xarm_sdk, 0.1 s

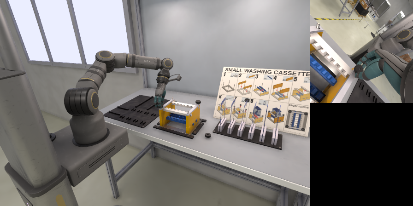R 412 -126 124, 0 0 -100, -100 -7 0, 18, tips 7 25 105, 19 54 104, 3 56 103. Base. Camera -281 -596 502, 74 54 -40, 56 -82 -8
arm.set_servo_cartesian([411.6, -126.0, 124.4, -179.9, 0.2, -86.1])
arm.set_gripper_position(187)
arm.move_thumb(7.1, 24.7, 104.9)
arm.move_index(19.5, 54.4, 103.7)
arm.move_middle(3.1, 55.6, 103.1)
base.move(0.0, 0.0, 0.0)

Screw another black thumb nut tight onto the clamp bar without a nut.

arm.set_servo_cartesian([410.9, -124.4, 124.9, -180.0, 0.3, -88.0])
arm.set_gripper_position(32)
arm.move_thumb(18.0, 54.8, 93.0)
arm.move_index(17.6, 39.0, 97.7)
arm.move_middle(4.0, 40.3, 96.0)
base.move(-0.1, 0.1, 0.0)
